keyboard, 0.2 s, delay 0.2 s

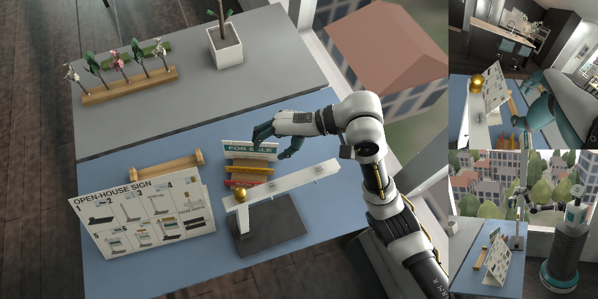R 49 659 338, -45 88 -14, -87 -40 29, 50, tips 15 14 124, 23 79 125, 7 79 125, -10 40 66, -21 39 60. Base. Camera 1891, -8 88 46, 100 9 0

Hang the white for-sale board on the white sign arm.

> d22 f38 w34 k6 e7
